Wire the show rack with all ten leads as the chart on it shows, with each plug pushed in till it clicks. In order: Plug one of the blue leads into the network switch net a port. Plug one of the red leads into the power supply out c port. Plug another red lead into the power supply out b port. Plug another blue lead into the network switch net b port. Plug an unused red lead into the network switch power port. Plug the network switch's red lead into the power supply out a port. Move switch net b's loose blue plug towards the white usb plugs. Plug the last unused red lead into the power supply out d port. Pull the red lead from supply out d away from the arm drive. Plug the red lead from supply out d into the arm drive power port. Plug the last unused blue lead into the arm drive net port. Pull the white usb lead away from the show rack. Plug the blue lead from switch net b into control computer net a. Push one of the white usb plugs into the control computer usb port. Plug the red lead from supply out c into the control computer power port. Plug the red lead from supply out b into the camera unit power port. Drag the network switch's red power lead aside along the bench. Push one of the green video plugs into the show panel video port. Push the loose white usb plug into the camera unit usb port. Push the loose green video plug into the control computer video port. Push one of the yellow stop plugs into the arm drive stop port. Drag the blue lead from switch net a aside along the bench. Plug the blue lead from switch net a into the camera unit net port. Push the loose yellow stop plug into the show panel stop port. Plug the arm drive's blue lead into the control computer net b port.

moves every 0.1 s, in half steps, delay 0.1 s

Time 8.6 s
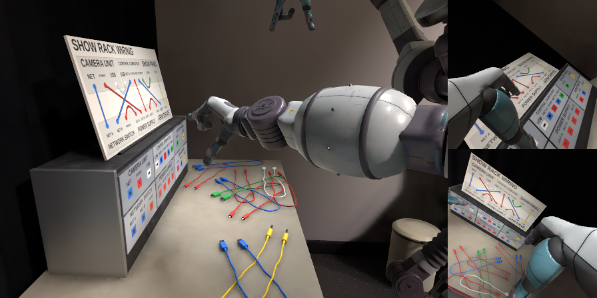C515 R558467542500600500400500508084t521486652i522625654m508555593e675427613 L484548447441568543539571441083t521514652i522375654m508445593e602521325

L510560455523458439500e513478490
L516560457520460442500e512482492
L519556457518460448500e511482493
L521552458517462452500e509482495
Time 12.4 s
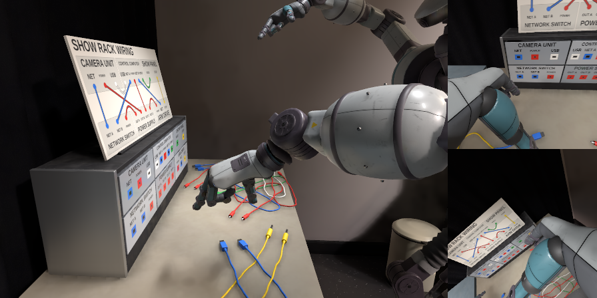C515 R547466564464545418428542555084t521486652i522625654m508555593e691456634 L500580422488588546597500524083t521514652i522375654m508445593e610512320

R475514541432530492500e509568530
R474520543429528490500e502574530
R472524539425526489500
R470530535422524486500
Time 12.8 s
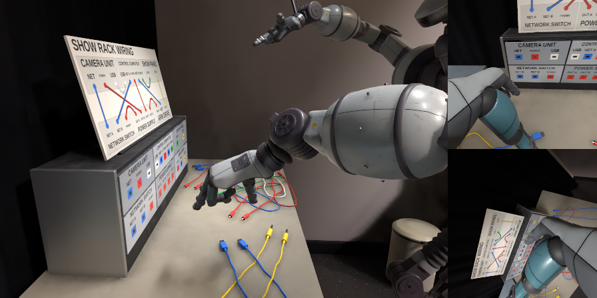C515 R541468573446503416443572539084t521486652i522625654m508555593e693472641 L500580422488588546597500524083t521514652i522375654m508445593e610512320

R470536532421522483500e490580523
R466540527419520479500e483584522
R464542520418518478500e475584519
R460544515413516477500e473576514
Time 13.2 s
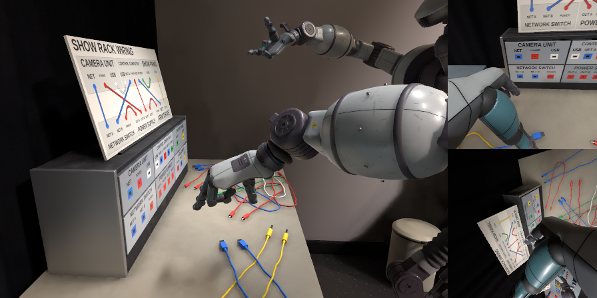C515 R534474581431465436457590497084t521486652i522625654m508555593e691490646 L500580422488588546597500524083t521514652i522375654m508445593e610513320

R459544506412512476500e470574512
R458542502409508474500e461574510
R457542496406506471500
R454540494403506471500
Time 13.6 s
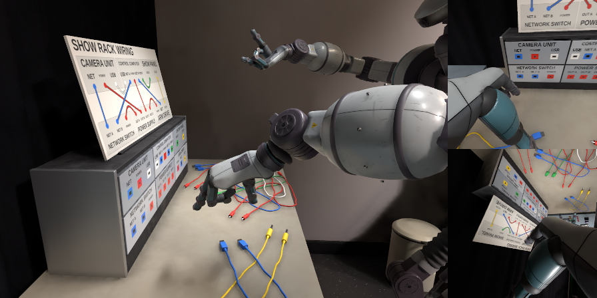C515 R524483584419448474471575441084t521486652i522625654m508555593e683507649 L500580422488588546597500524083t521514652i522375654m508445593e610513320

R452542490400504469500e449560500
R451542484398502468500
R447544476393502464500
R447552471397500462500e433540491
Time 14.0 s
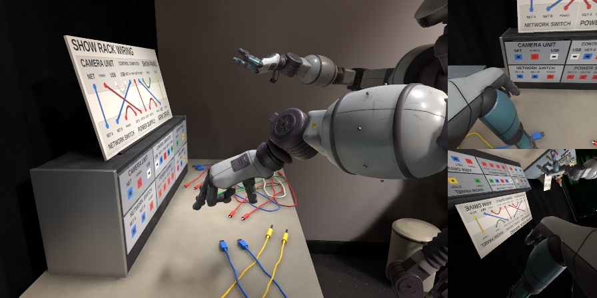C515 R513493584407464512480520404084t521486652i522625654m508555593e673520649 L500580422488588546597500524083t521514652i522375654m508445593e610512320

R449552465402500463500e435532489
R452556457403500464500e436534487
R456560450406500464500e431526484
R458562444409500464500e434524483
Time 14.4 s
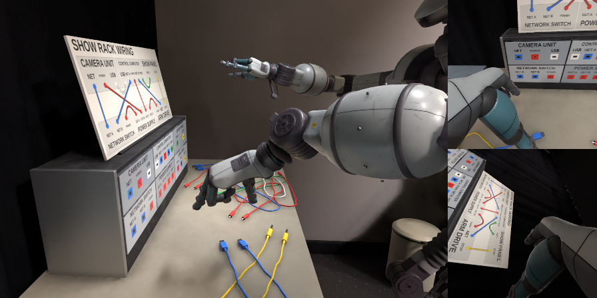C515 R502507576403506525475455414084t521486652i522625654m508555593e658528646 L500580422488588546597500524083t521514652i522375654m508445593e610512320

R462562439413502462500e431516481
R466562440416504461500e434506481
R470562441421508461500e435502479
R475560445426512462500e436496477
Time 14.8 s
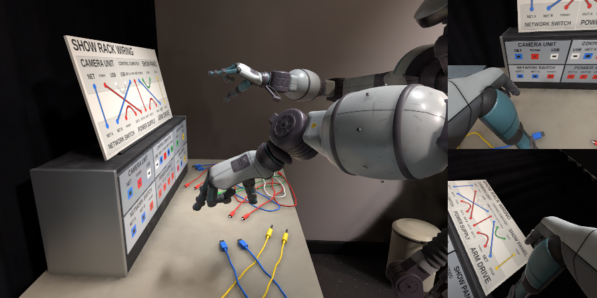C515 R494523563411545510455421458084t521486652i522625654m508555593e644531642 L500580422488588546597500524083t521514652i522375654m508445593e610513320

R479562450430516462500e439492477
R484562456436520465500e443486478
R487558462442524464500e445480479
R492556468446526465500e448478479
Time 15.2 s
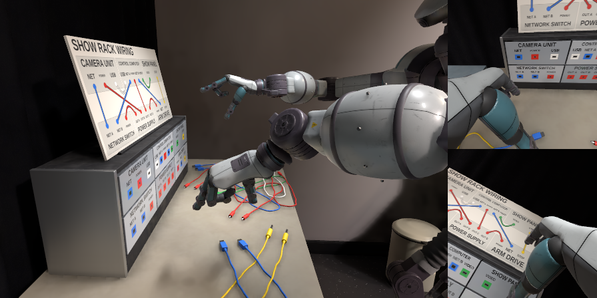C515 R491539551429569489430430512084t521486652i522625654m508555593e628529636 L500580422488588546597500524083t521514652i522375654m508445593e610512320

R497554475451528466500e452480477
R502552481456532468500e457474481
R504550485462532470500e458470479
R507546491467534474500e459472478
